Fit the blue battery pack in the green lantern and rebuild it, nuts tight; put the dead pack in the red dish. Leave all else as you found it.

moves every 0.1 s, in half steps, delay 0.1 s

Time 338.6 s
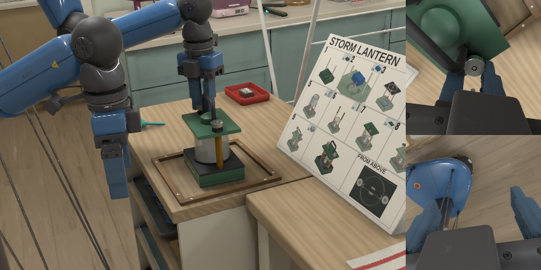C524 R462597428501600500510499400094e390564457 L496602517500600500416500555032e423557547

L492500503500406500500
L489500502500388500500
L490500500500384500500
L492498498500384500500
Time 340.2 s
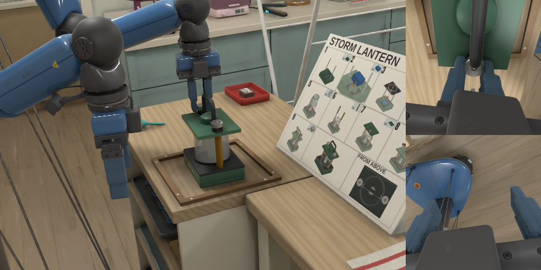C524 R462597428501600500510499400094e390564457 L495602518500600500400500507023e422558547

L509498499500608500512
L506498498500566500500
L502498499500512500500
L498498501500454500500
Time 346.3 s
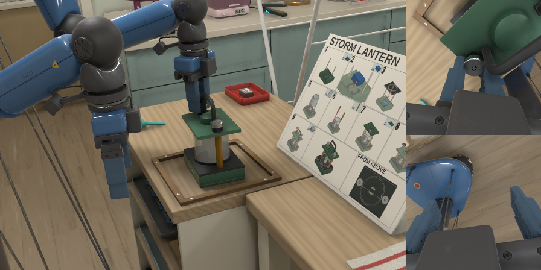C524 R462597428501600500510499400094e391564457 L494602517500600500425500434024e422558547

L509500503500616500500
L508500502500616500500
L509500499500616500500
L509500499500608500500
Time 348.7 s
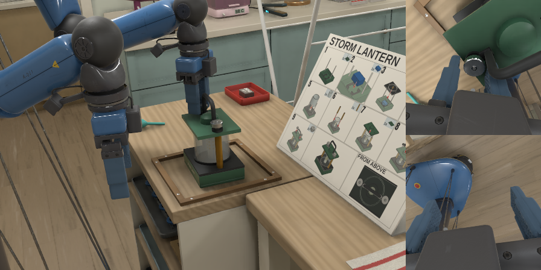C524 R462597428501600500510499400094e391564457 L493602517500600501462501408035e421558547

L502500503500546500500
L503500505500594500500
L506500505500612500500
L508500504500616500500
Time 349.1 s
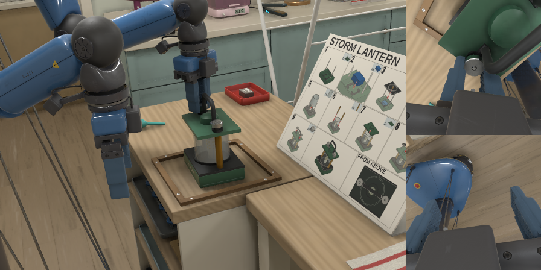C524 R462597428501600500510499400094e391564457 L494602517500600501418500443023e421558547

L509500503500616500500
L508500502500616500500
L509500499501616502500
L509500499501608502511
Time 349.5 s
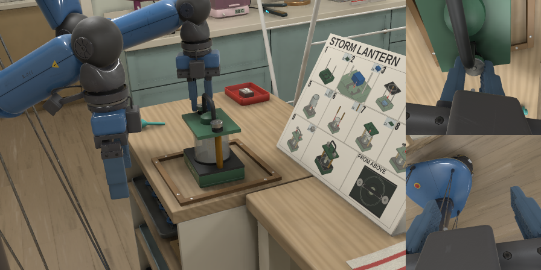C524 R462597428501600500510499400094e390564457 L496602518500600500404500528023e423558547

L506500498500566500500
L503500501500518500500
L500500500500486500500
L500500500500500500500
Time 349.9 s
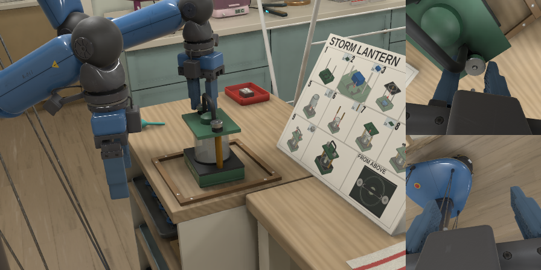C524 R462597428501600500510499400094e390564457 L496602518500600500413500550034e423557547

hold
hold
hold
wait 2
L498500501500490500500
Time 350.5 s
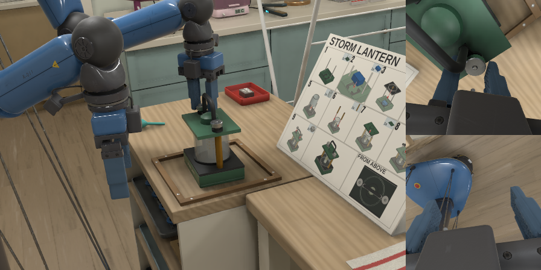C524 R462597428501600500510499400094e391564457 L496602517500600500416500554034e423557547

L496500501500450500500
L492500503500408500500
L489500502500390500500
L490498500500386500500
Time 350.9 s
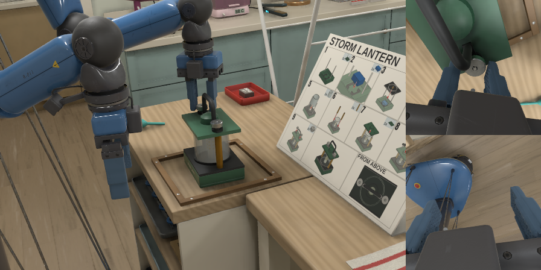C524 R462597428501600500510499400094e391564457 L495602518500600500400500509034e422558547

L491498497500386500500
L492500496499386498500
L494500495499386498500
L495500493500394500481
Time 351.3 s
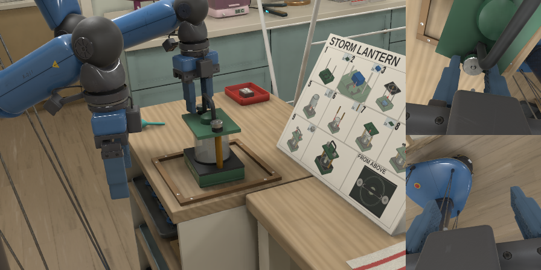C524 R462597428501600500510499400094e391564457 L493602517500600500429500429034e421558547

L498500497500436500500
L499500498500482500500
L499500503500520500500
L502500503500542500500
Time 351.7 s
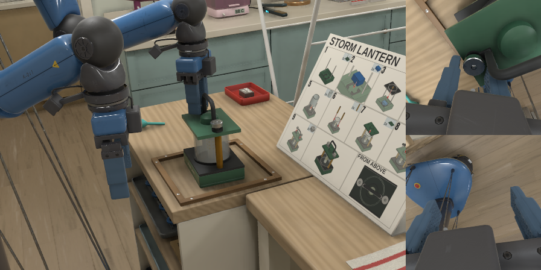C524 R462597428501600500510499400094e391564457 L493602517500600500459500409025e421558547

L501498502500552500500
L501498502500554500500
L503498501500554500500
L503498501500556500490
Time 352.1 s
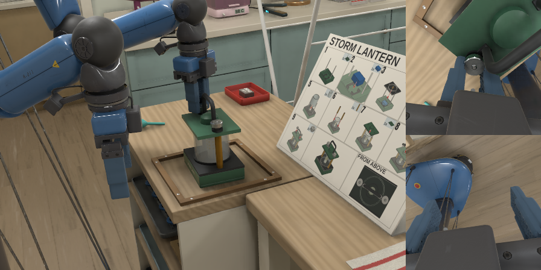C524 R462597429501600500510499400094e391564457 L493602517500600500429500430023e421558547

L503500501500556500500
L503500501500556500500
L503500498500558500500
L504500495500558500500
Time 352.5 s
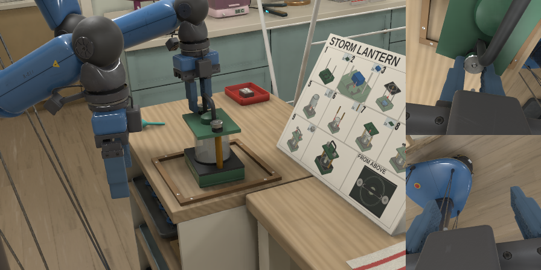C524 R462597429501600499510499400094e391564457 L494602519500600500407500464024e421558548

L503500493498556501500
L502500492498556501490
L500500490500556500490
L500502490500556500500
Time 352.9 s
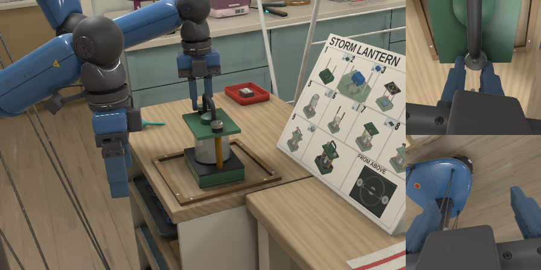C524 R462597429501600499510499400094e390564457 L495602519500600500400500505023e422558547

L500500493499556503500
L502498496500548500521
L502498496500528500500
L498500497500502500500
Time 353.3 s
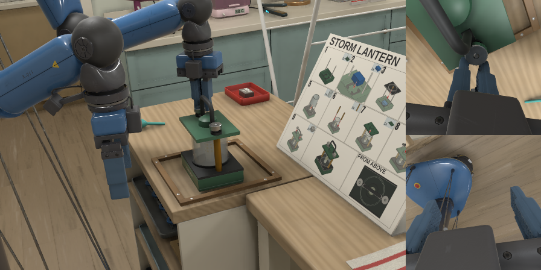C524 R462597428501600500510499400094e390564457 L496602518500600500409500542013e423558547

L494500499500456500500
L493498500500414500500
L493498500500396500500
L492500498500394500500
